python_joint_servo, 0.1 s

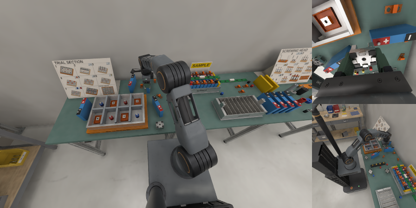R joints -18 44 74 0 61 -66, 591 175 153, 1 0 -100, 99 -10 1, 54. Torso joints 522. Base. Head -5 56. Camera 11 160 718, 56 -5 -83, -9 -100 0
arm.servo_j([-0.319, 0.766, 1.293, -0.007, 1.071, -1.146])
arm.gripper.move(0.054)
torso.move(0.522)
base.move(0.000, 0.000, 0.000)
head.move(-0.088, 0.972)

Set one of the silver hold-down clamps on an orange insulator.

arm.servo_j([-0.413, 0.697, 1.421, -0.004, 1.020, -1.106])
arm.gripper.move(0.044)
head.move(-0.089, 0.970)
